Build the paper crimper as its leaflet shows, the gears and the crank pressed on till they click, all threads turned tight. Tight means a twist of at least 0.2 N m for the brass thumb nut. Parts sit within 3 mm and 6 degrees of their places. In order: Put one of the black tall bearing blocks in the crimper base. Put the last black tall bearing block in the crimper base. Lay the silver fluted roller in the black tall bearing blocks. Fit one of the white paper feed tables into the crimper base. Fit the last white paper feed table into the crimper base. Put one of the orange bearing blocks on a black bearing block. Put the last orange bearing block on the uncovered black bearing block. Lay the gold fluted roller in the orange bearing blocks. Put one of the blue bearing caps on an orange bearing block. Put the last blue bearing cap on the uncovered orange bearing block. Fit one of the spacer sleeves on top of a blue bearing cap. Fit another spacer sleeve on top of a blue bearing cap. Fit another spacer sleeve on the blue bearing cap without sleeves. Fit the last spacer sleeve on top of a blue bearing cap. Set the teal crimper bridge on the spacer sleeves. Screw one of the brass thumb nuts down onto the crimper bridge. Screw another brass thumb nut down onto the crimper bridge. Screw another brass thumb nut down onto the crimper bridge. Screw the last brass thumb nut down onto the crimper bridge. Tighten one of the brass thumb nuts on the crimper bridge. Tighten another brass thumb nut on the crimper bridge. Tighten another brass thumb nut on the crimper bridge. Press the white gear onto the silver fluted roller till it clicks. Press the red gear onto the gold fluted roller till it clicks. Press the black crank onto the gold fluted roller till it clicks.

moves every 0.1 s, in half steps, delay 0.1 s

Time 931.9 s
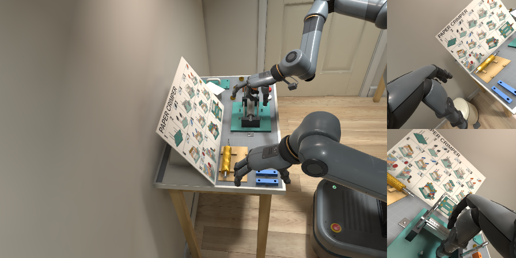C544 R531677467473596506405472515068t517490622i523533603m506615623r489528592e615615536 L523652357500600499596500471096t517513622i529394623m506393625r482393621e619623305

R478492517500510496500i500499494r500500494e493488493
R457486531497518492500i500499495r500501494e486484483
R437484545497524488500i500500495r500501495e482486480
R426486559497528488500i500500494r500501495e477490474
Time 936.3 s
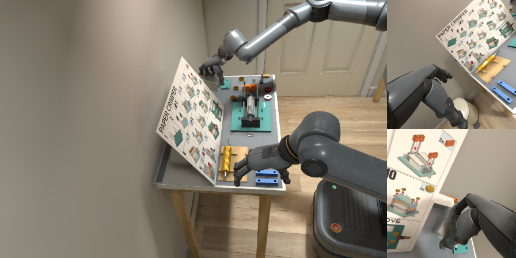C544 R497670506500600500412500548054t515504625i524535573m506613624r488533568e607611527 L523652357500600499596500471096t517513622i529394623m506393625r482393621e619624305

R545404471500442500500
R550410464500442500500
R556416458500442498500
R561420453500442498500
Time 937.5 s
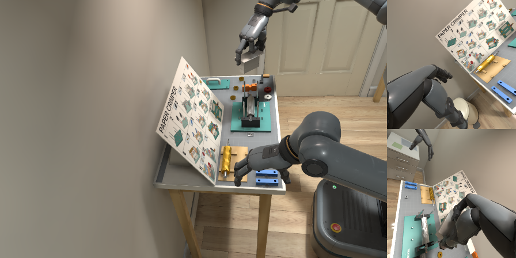C544 R538635474498600500430499429054t515504625i524535573m506613624r488533568e628601543 L523652357500600499596500471096t517513622i529394623m506393625r482393621e619624305

R535598472498440496500
R521606486500442498500e477550496
R508610497500442498500
R500606504498446500500
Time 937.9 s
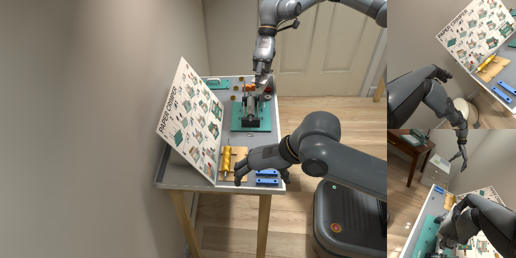C544 R545653469499600499462499407054t515504625i524535573m506613624r488533568e625609543 L523652357500600499596500471096t517513622i529394623m506393625r482393621e619624305

R498592504498456500500
R498574504500470500500
R498558504502486500500
R500546502e498514498
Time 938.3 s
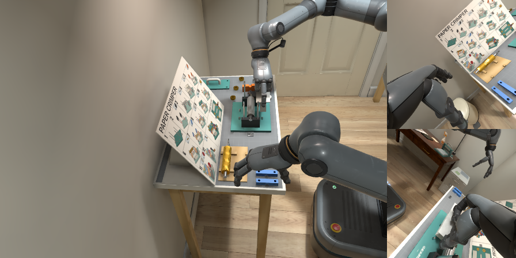C544 R545673470499600498494498400054t515504625i524535573m506613624r488533568e619621540 L523652357500600499596500471096t517513622i529394623m506393625r482393621e619624305

R500524500500500500500e498502498
hold
hold
hold
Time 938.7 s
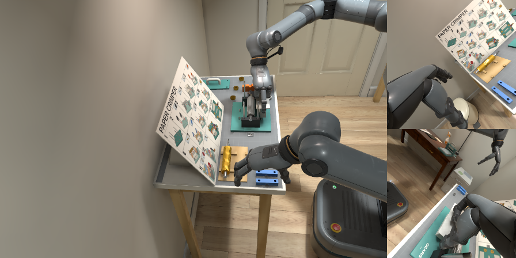C544 R544680470500600499496499400054t515504625i524535573m506613624r488533568e618623539 L523652357500600499596500471096t517513622i529394623m506393625r482393621e619623305

hold
R500506500504502504500
R502512502509504507500
R502512502
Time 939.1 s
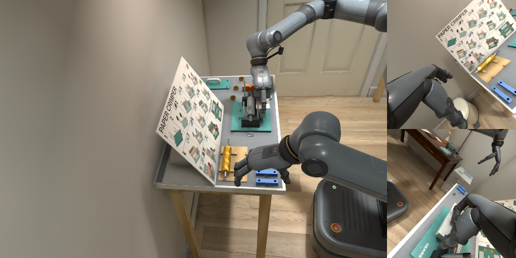C544 R544680470499600500495500400054t515504625i524535573m506613624r488533568e619623539 L523652357500600499596500471096t517513622i529394623m506393625r482393621e619624305

R500510500504502502500
R500510500
R500510500
hold
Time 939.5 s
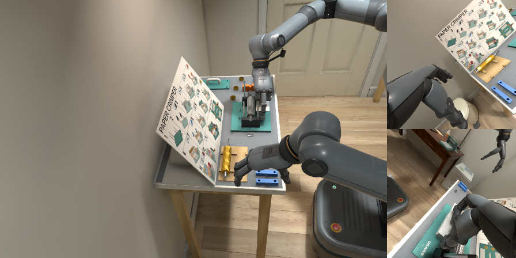C544 R545683471497600504493503400054t515504625i524535573m506613624r488533568e619623539 L523652357500600499596500471096t517513622i529394623m506393625r482393621e619624305

hold
R500500500
hold
hold
hold
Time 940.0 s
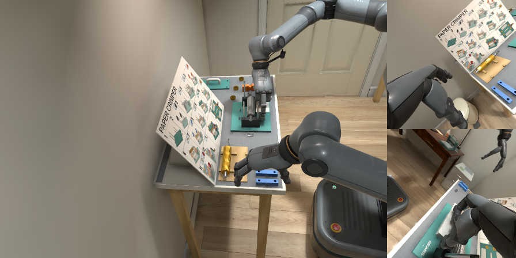C544 R544684471497600504493503400054t515504625i524535573m506613624r488533568e619623539 L523652357500600499596500471096t517513622i529394623m506393625r482393621e619624305

R502506500500500502500
R502512500500500504500
hold
hold
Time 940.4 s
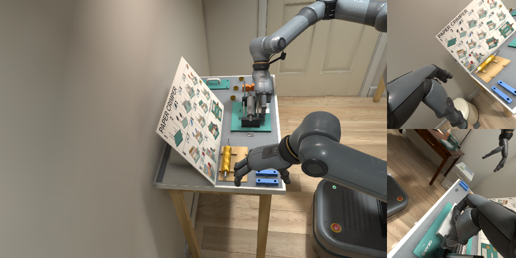C544 R545685471495600504493504400054t515504625i524535573m506613624r488533568e619624540 L523652357500600499596500471096t517513622i529394623m506393625r482393621e619624305

hold
Rt506496500m500503499
Rt506498500m500504499
Rt506500501m500504499
Rt505501501
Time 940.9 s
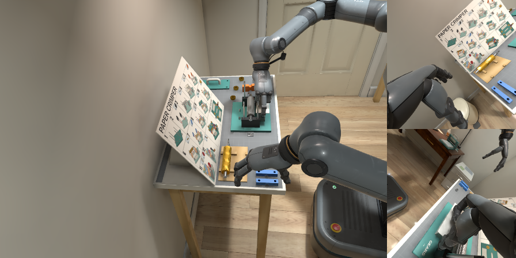C544 R545685471495600504493504400058t519501625i524535573m506616623r488533568e619624540 L523652357500600499596500471096t517513622i529394623m506393625r482393621e619624305

Rt500498500m500499500
R500500500t497496499m500498501
Rt494498499
Rt496498499m500498501
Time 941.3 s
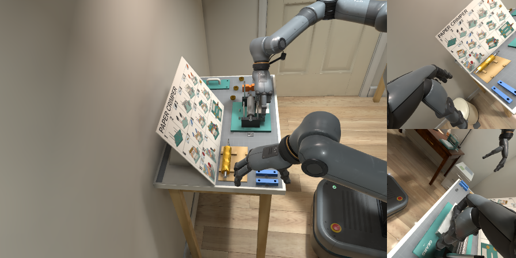C544 R545685471495600504493504400059t521500626i524535573m506616623r488533568e619624540 L523652357500600499596500471096t517513622i529394623m506393625r482393621e619624305

Rt499499500m500499500
hold
Rt501500500
Rm500499500
R500496500
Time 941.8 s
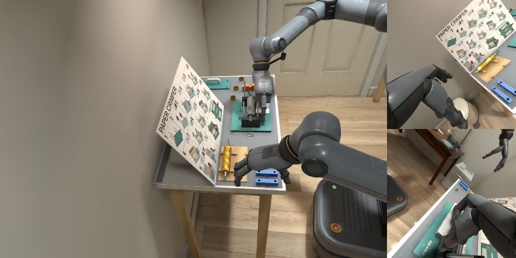C544 R545685471495600504493504400060t518498625i524535573m506615623r488533568e619624540 L523652357500600499596500471096t517513622i529394623m506393625r482393621e619624305

R500476500
R500452500m500499501
R500434500m500500501
R502422500t500498500m500501500e502466502
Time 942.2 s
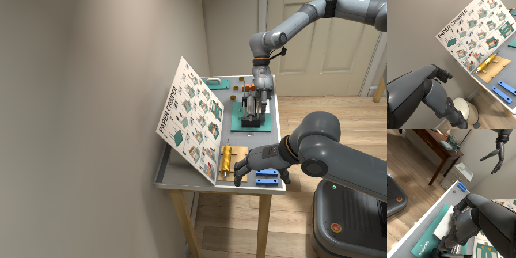C544 R544677471495600504493504400060t518498625i524535573m506614624r488533568e620621540 L523652357500600499596500471096t517513622i529394623m506393625r482393621e619624305

R502420500t499495499e502460500
R500424500t499494498
R500440502t499494499
R500456500
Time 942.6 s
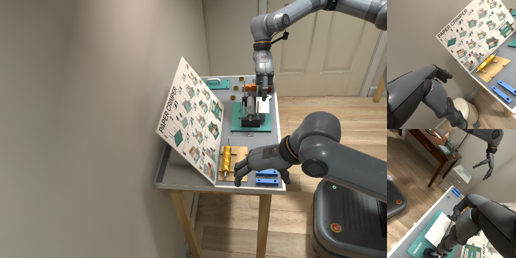C544 R545662471495600504493503400065t517494624i524535573m506615624r488533568e620615540 L523652357500600499596500471096t517513622i529394623m506393625r482393621e619624305

R500480500t500497499
R500492500
hold
Rt500499500
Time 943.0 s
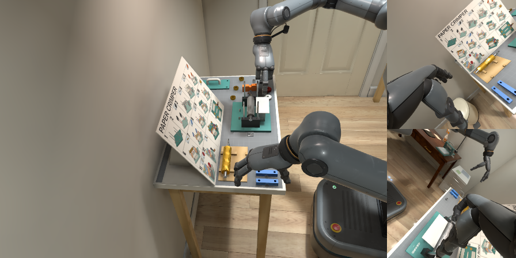C544 R545658471495600504493503400069t517490623i524535573m506615624r488533568e620613540 L523652357500600499596500471096t517513622i529394623m506393625r482393621e619624305

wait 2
B504500502
B514500510
B529501520
L494504499 B543501530
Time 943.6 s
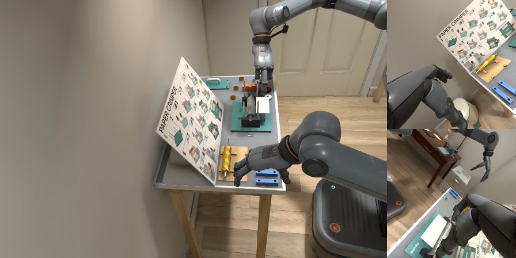C544 R543657470494600504494503400069t517489623i524535573m506615624r488533568e617613540 L522651357500600499596500472096t517513622i529394623m506393625r482393621e618624305

R490506499 B553502535
B558502538
B558502539
B552502534
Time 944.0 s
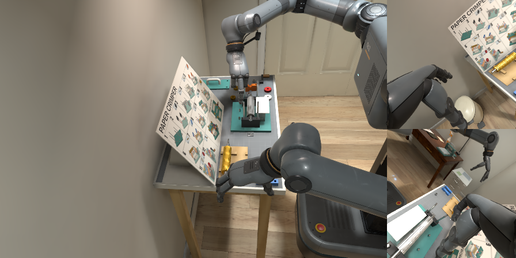C544 R517658462495600503505503400069t517489623i524535573m506615624r488533568e584613539 L509652347500600499598500482096t517513622i529394623m506393625r482393621e611624306

B543501529
L504498500 B530501520
B515500510
R506496503 L506496503
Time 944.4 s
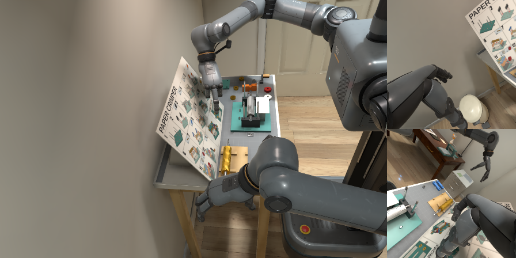C544 R495658453495600503514503401069t517489623i524535573m506615624r488533568e556613536 L497652337501600500600499491096t517513622i529394623m506393625r482393621e603624306

hold
L504496502
hold
hold
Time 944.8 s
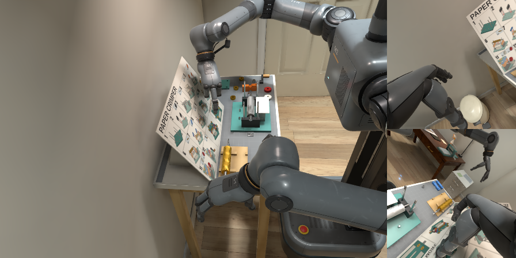C544 R495658453494600503514503401069t517489623i524535573m506615624r488533568e555613536 L498652337500600499600500492096t517513622i529394623m506393625r482393621e602624306

hold
hold
hold
hold
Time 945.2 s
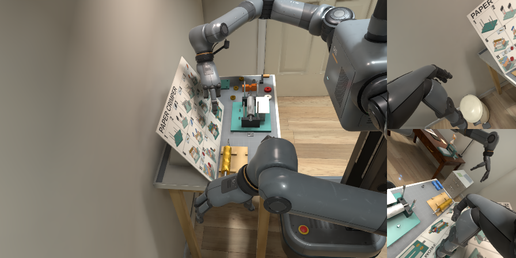C544 R495658452494600503514503401069t517489623i524535573m506615624r488533568e554613536 L497652337500600499600500492096t517513622i529394623m506393625r482393621e602624306

R499500528500502500500
R499500561500504498500
R500500587500506498500
R499502603500510498500
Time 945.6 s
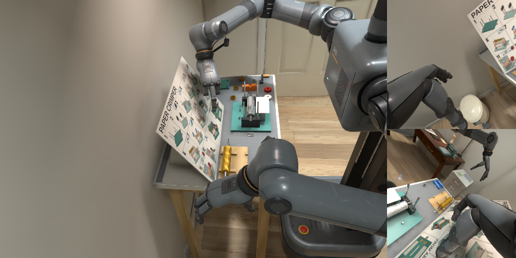C544 R495658458495600503513503401069t517489623i524535573m506615624r488533568e557613539 L497652337500600500600500492096t517513622i529394623m506393625r482393621e602624306

R498502607498510496500e549496541
R500504605498510496500e546492535
R499506603500510496500e546496531
R502510604500510496500e545494527
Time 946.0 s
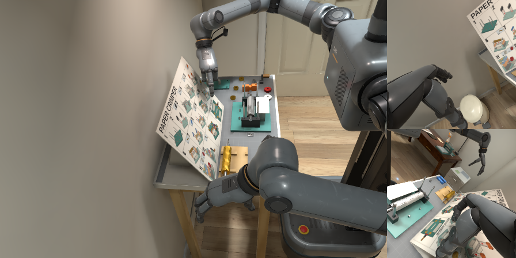C544 R495658481497600501506502400069t517489623i524535573m506615624r488533568e568613548 L497652337500600499600500492096t517513622i529394623m506393625r482393621e602624306

R500512605500510498500
R497518603500510498500
R491528596500510496500
R479540583500508496500
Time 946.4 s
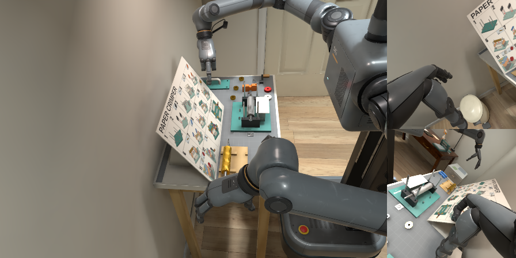C544 R495661503499600501498501400069t517489623i524535573m506615624r488533568e576612553 L497652337500600499600500492096t517513622i529394623m506393625r482393621e602624306

R458552555
R439558527
R424558504
R416552489e421530442
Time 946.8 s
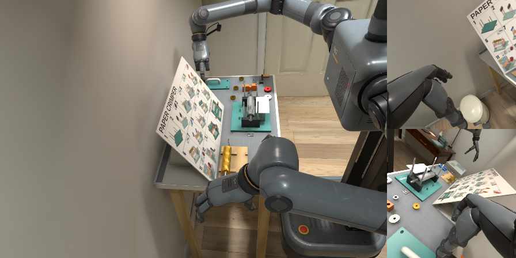C544 R487672516501600500495500400069t517489623i524535573m506615624r488533568e571618551 L497652337500600499600500492096t517513622i529394623m506393625r482393621e602624306

R426540484e433520441
R444526486
R471512491
hold
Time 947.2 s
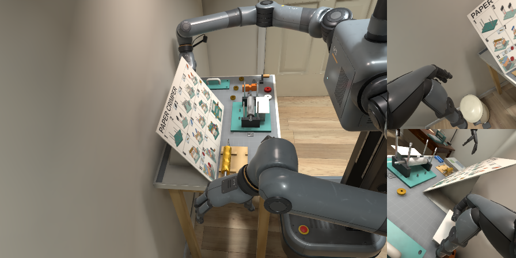C544 R472681514501600500495500400069t517489623i524535573m506615624r488533568e556624538 L497652337500600499600500492096t517513622i529394623m506393625r482393621e602624306

R500500500
hold
R500502500
R500514500500502502500
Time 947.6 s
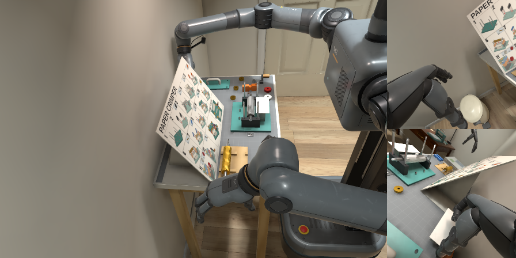C544 R471681514500600501495501400069t517489623i524535573m506615624r488533568e555624537 L497652337500600499600500492096t517513622i529394623m506393625r482393621e602624306

R502528500
R502532502
R500526502
R500516500
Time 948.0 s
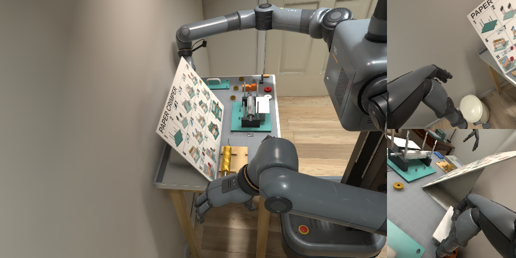C544 R471687514500600501494501400069t517489623i524535573m506615624r488533568e555627537 L497652337500600499600500492096t517513622i529394623m506393625r482393621e602624306

hold
hold
hold
Rt499502500m500494502
Rt497508502
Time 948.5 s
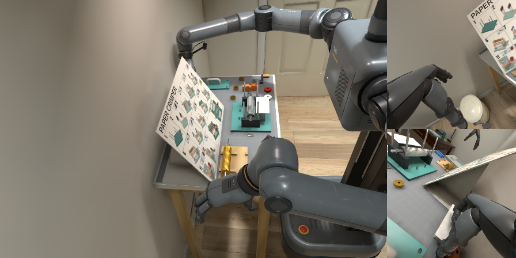C544 R471688514500600501494501400069t517489623i524535573m506615624r488533568e555627537 L497652337500600499600500492096t517513622i529394623m506393625r482393621e602624306

Rt497516503m500494502
Rt498515502m500494501
Rt499515502m500494501
Rt498516501
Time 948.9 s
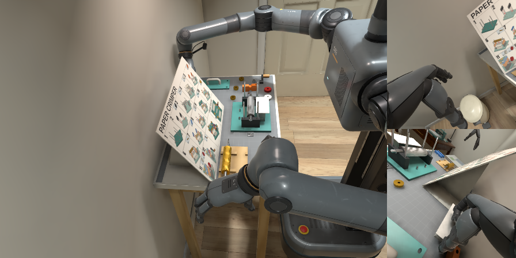C544 R471688514500600501494501400057t514499625i524535573m506611625r488533568e555627537 L497652337500600499600500492096t517513622i529394623m506393625r482393621e602624306

Rt497516501
hold
Rt500513501m500490503
Rt503512501
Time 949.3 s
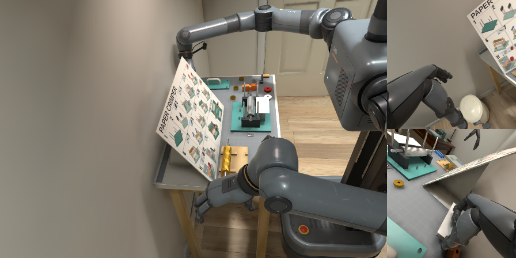C544 R471688514500600501494501400054t511504625i524535573m506614624r488533568e555627537 L497652337500600499600500492096t517513622i529394623m506393625r482393621e602624306

Rt505511501m500488503
hold
R500496502
R505478506
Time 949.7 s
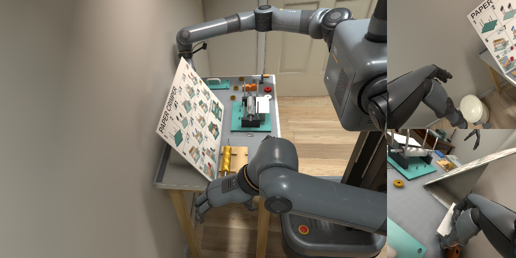C544 R471688514500600501494501400054t515504625i524535573m506614624r488533568e555627537 L497652337500600499600500492096t517513622i529394623m506393625r482393621e602624306

R511456513
R527444527
R539446540e536468538
R536458538
